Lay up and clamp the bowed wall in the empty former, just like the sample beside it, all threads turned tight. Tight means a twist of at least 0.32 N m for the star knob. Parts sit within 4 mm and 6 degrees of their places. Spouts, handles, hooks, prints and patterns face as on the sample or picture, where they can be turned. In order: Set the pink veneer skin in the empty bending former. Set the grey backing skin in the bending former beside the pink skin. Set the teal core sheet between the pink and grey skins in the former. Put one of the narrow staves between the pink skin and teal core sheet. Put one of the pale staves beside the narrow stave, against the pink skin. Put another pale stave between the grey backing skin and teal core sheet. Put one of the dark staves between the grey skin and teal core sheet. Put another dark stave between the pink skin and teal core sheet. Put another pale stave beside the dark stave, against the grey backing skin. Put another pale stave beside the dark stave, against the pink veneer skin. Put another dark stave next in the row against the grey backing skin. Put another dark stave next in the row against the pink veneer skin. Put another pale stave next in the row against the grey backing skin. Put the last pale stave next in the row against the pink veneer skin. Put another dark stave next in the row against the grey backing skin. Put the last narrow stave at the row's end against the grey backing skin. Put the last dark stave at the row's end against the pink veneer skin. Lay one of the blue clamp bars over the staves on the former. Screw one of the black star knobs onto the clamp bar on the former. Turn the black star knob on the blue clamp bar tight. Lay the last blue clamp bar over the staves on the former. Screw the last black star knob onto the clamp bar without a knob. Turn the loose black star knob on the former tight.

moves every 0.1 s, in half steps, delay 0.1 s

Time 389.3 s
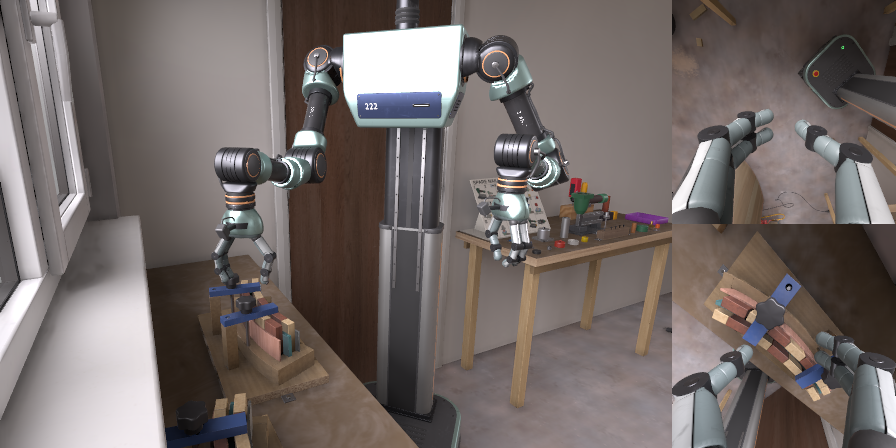C514 R451579459501600500403501526069t500456645i512543647m488542647e479529531 L592574469500600501468499595023t500521645i512481646m488481646e640533530

R488490636502490500500
R494488634502490500500
R500488632502490500500
R504490636502488500500
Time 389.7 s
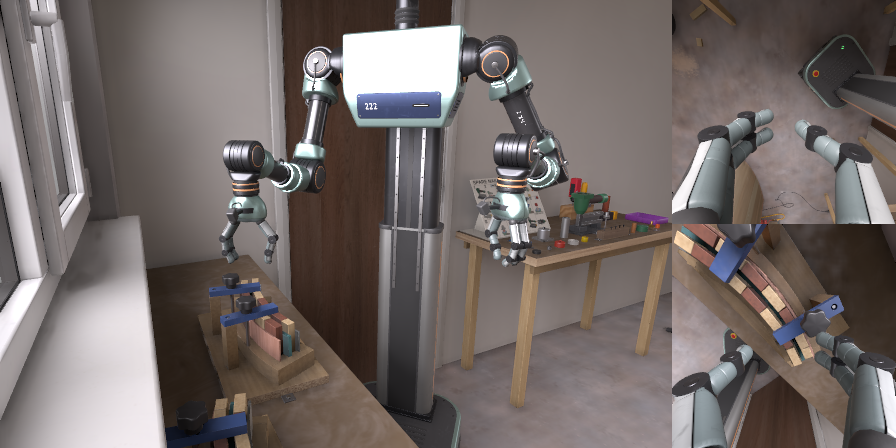C514 R448577486500600500402500519069t500456645i512543647m488542647e477539553 L592574470500600501468499595023t500521645i512481646m488481646e640533530

R510490631500488500500
R516490633500490500500
R521490621500492498500
R522492607502492498500
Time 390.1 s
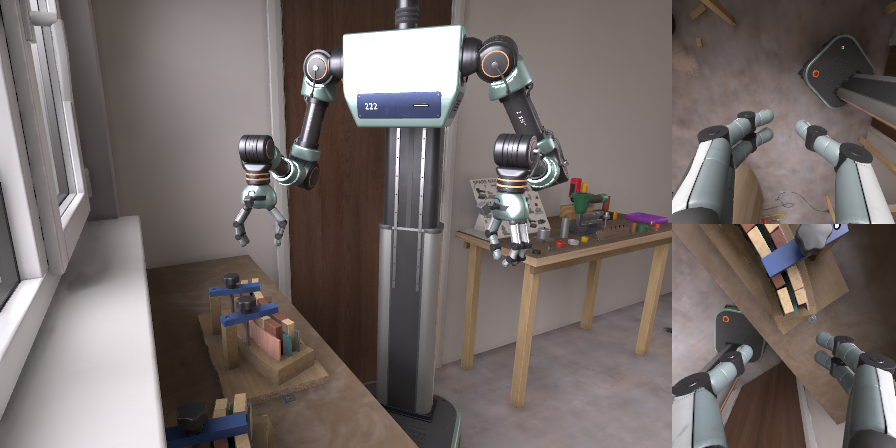C514 R451575513500600500401500511069t500456645i512543647m488542647e471541582 L592574470500600501468499595023t500521645i512481646m488481646e640533530

R518494577502494498500
R513496547500496500500
R507496520500498500500
R504498506
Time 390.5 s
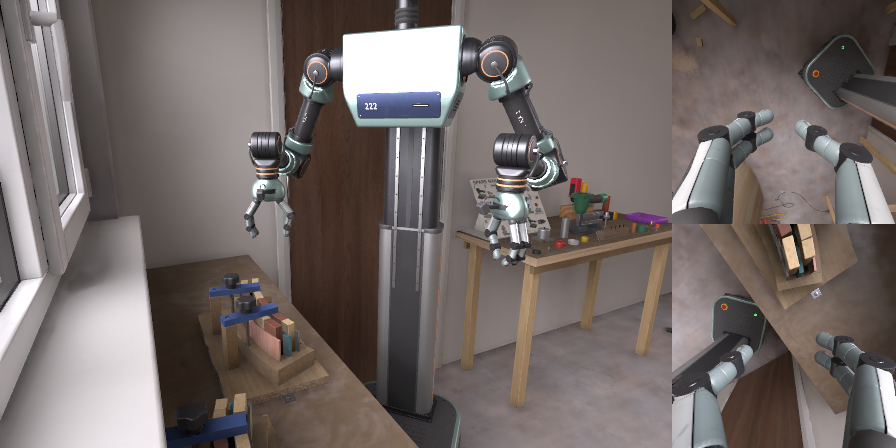C514 R454574527500600500400500507069t500456645i512543647m488542647e464534603 L592574470500600501467499595023t500521645i512481646m488481646e640533530

hold
hold
hold
hold
hold
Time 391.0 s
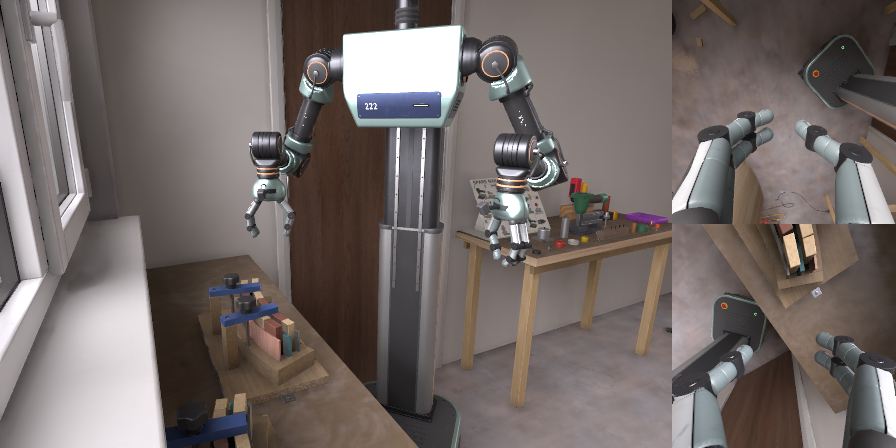C514 R454574527500600500400500507069t500456645i512543647m488542647e463533604 L592574470500600501468499595023t500521645i512481646m488481646e640533530

R502500500
hold
hold
hold
R500498502
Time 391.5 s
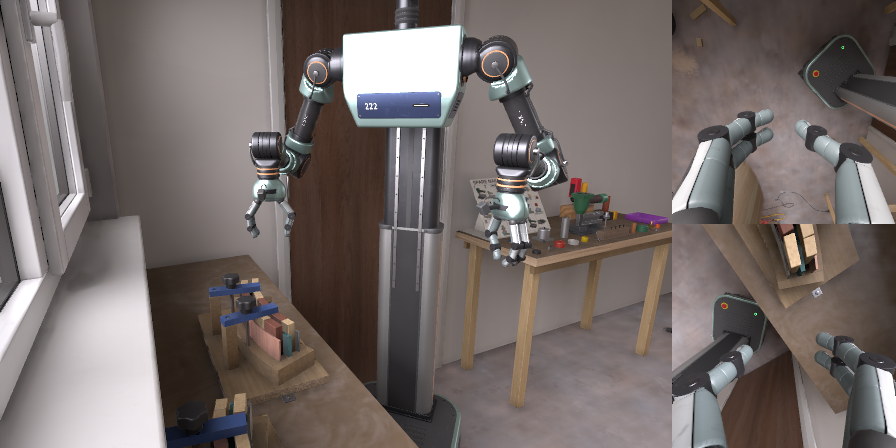C514 R454574527500600500400500507069t500456645i512543647m488542647e464533603 L592574470500600501468499595023t500521645i512481646m488481646e640533530

hold
hold
hold
hold
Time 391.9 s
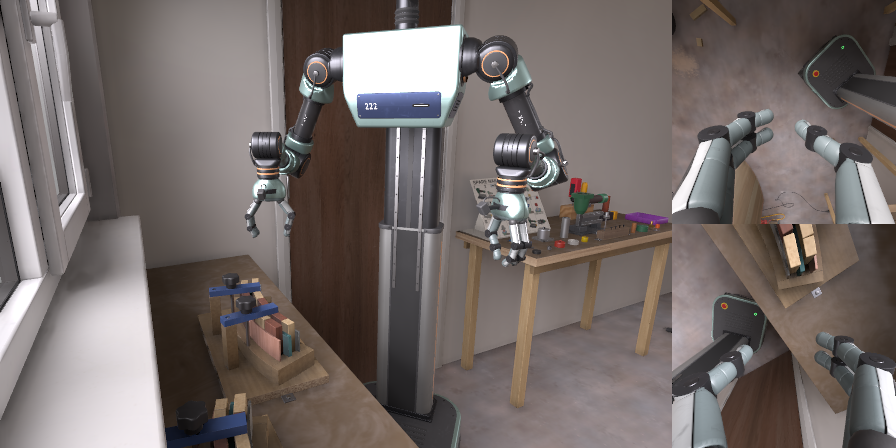C514 R454574527500600500400500507069t500456645i512543647m488542647e463533603 L592574470500600501468499595023t500521645i512481646m488481646e640533530

hold
hold
hold
hold
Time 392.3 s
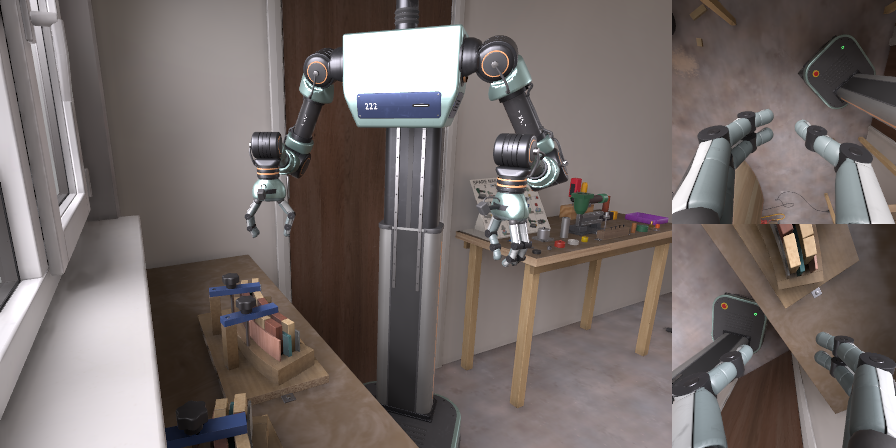C514 R454574527500600500400500507069t500456645i512543647m488542647e463533604 L592574470500600501468499595023t500521645i512481646m488481646e640533530

done
